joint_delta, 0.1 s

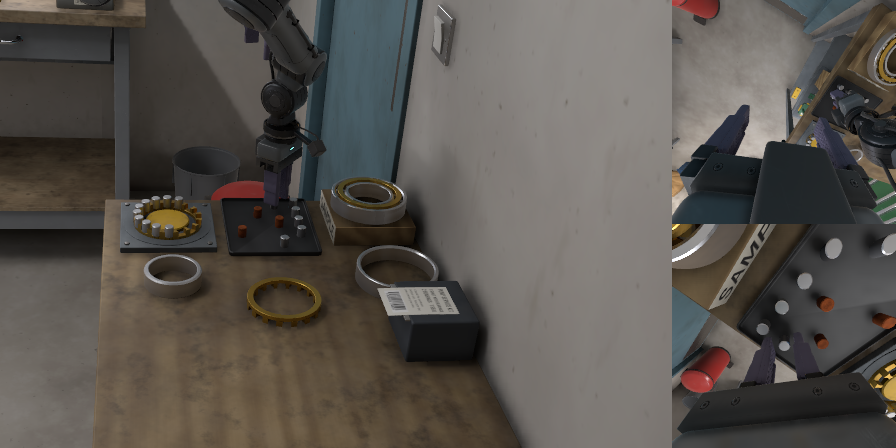R joints 58 32 -104 75 -52 -18 2, 438 -218 884, 0 0 -100, -79 -61 -1, 28. L joints 22 -10 -36 91 12 -115 26, 462 -30 1123, 0 0 -100, 0 -100 0, 94. Torso joints 664. Base. Camera -242 -1711 1726, 42 77 -48, 90 -43 10

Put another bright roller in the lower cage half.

R496496498490507502494485 B500500500
